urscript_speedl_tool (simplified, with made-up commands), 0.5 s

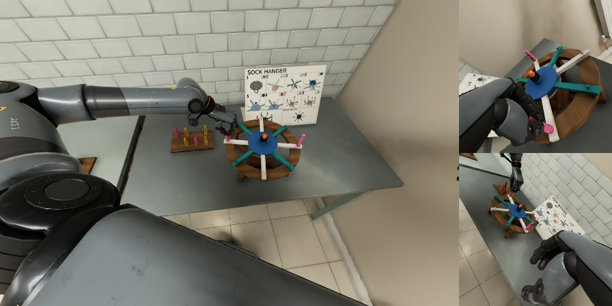R 521 295 130, 0 100 1, -53 0 85, 38, tips 17 20 124, 26 74 124, 6 74 124, -13 40 67. L -10 469 440, 5 100 7, -99 6 -11, 0, tips 17 -39 122, 24 -50 123, 6 -58 125, -14 -43 56. Base. Camera 1446, 0 81 58, 100 0 0

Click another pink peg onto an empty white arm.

right: speedl(in_tool([0.000, 0.000, 0.000, 0.00, 0.00, 0.00]), a=5)
right: rq_move(154)
right: set_thumb([0.000, 0.000, 0.000])
right: set_index([0.000, 0.000, 0.000])
right: set_middle([0.000, 0.000, 0.000])
right: set_ring([0.000, 0.000, 0.000])
left: speedl(in_tool([0.002, -0.003, 0.007, -0.06, -0.03, 0.00]), a=5)
left: rq_move(248)
left: set_thumb([-0.005, 0.044, 0.018])
left: set_index([0.002, -0.022, 0.009])
left: set_middle([0.000, -0.031, 0.013])
left: set_ring([0.000, 0.000, 0.000])
set_base([0.000, 0.000, 0.000])
